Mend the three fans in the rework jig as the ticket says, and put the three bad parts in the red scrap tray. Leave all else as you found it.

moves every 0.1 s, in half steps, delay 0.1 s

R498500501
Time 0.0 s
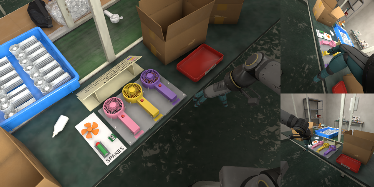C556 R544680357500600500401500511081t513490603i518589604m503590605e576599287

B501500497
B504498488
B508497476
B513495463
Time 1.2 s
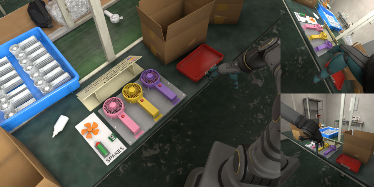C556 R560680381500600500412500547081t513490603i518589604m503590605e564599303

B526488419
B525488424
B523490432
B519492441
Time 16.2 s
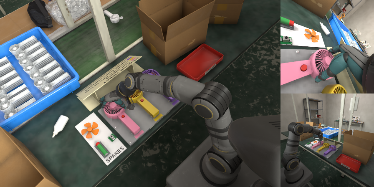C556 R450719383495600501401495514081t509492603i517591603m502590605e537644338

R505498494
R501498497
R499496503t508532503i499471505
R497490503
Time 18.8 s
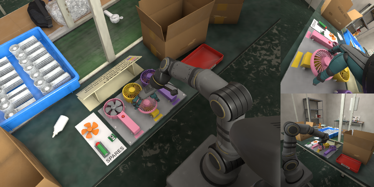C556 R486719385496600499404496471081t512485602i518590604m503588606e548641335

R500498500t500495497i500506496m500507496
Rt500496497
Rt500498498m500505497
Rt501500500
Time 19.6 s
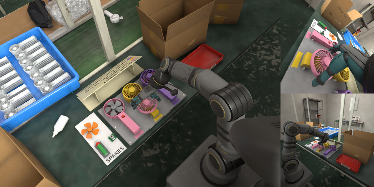C556 R486719385496600499404496471081t513482600i518597600m503596601e548641335

hold
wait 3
R500480500
R501460502
R501444502
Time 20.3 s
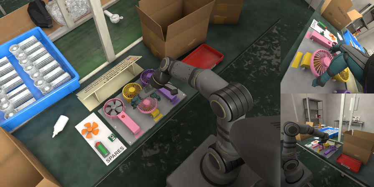C556 R486717385496600499404496471081t513482599i518597600m503596601e548641335

R501448502
R500466500
R500484500
hold
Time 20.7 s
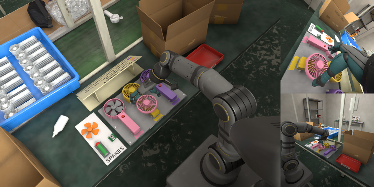C556 R486709385496600499404496471081t513482599i518597600m503596601e549640332

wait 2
Ri499499501m500499500
Rt500502502i498498502m500486501
Rt499504503i496495503m500460493
Rt500507504i496493503m501448475
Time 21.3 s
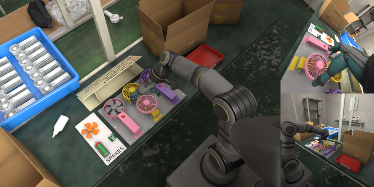C556 R486709385496600499404496471081t513483600i517596601m503589602e549640332

Rm502456465
hold
Ri499499501m500493485
Rm501498494
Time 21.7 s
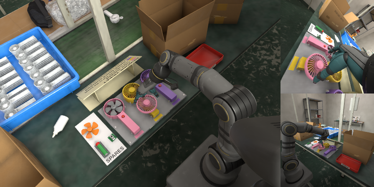C556 R486709385496600499404496471062t513489603i514590603m505538569e549640332

Rm501499495
R498500501500502500500t500502501i500492502
R486502502500512500500t500508501i500487496
R471504501500524500500t500510498i500484490m500500499
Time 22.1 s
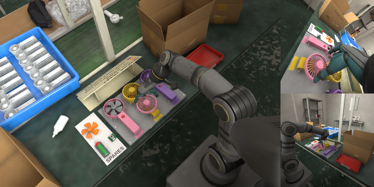C556 R486709385496600499404496472058t513490603i513585605m506536563e549640332

R460504500501536502500t500512494i500487487
R453504498501540502500i500491490
R454506500501542502500i500490495
R452508501501542502500t497498492i501491499
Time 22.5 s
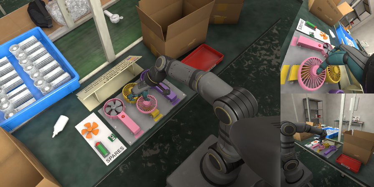C556 R479710385495600500400495492031t517509603i513567592m506536563e549639330

R452506501501542502500i500495500
R454506500501542502500t498499487i500497500
R454506500501542502500t499506492
R454508500501544502500t500511495
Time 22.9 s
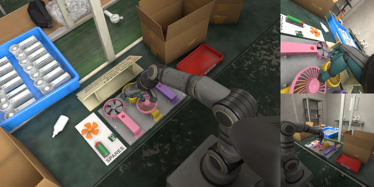C556 R471712385495600501402495518029t513507594i514560592m506536563e549639329

R452506501501544502500t501511497i500499500
R451506499500542500500t500504499i501494498m500500499
R451506499500542500500t500497500i500499500m499500500
R451506499501542502500t500501500
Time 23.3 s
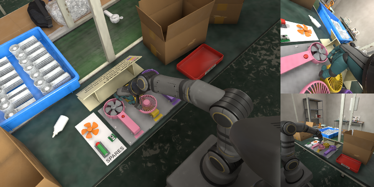C556 R462713385495600502410495542017t513517590i514557591m505537562e547640329

R452506501501544502500t501503500
R452506501501542502500
R454506500501540502500t501505498i501495498m501500499
R460506500501538502500t500501500i500501500m501500500
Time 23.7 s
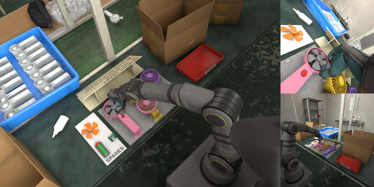C556 R454714385496600503423494564016t514519591i514559591m505536562e541641331

R473502502503528501500
hold
hold
hold
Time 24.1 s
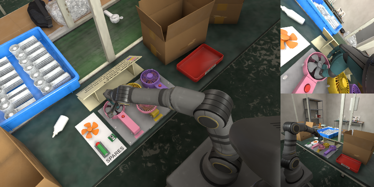C556 R449715385496600505434493575016t514520591i514559591m506536562e536642331

R500500500
hold
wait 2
R501514502
R501526502
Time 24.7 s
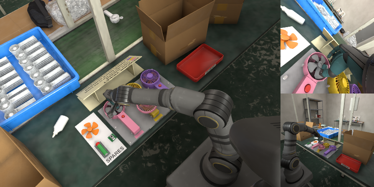C556 R449715385496600505434493575016t514520591i514560591m506536562e536642331

R503536501
R502532499
R502526499
R500522500
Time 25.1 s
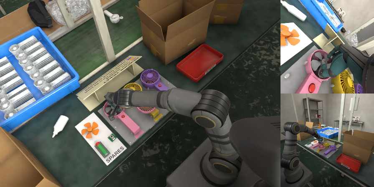C556 R449720385496600505434493575016t514520591i514560591m506536562e534643331

hold
hold
R501500502
hold
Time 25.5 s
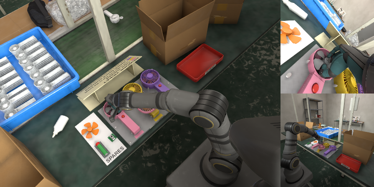C556 R449723385496600505434493574016t514520591i514560591m506536562e533643332

hold
hold
R501502502i500499500
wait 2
Ri500500501
hold
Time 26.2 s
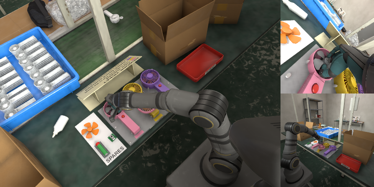C556 R449723385495600505434493574016t514519591i514559591m506536562e533643332

hold
Rt500505500i500495500
hold
hold
